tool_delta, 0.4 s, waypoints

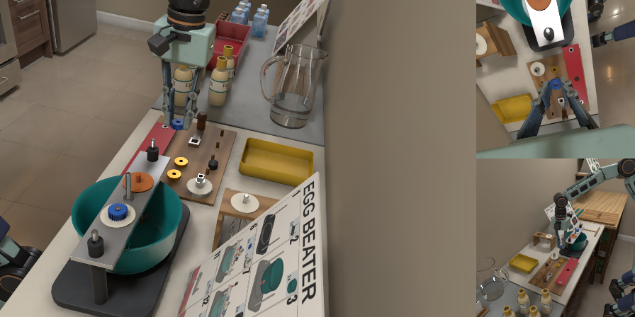R -56 399 656, -1 100 -1, -99 0 17, 24. Base. Camera 1380, 9 59 80, 99 -15 0

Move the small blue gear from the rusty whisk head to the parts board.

R437490579501499500478 B500500500
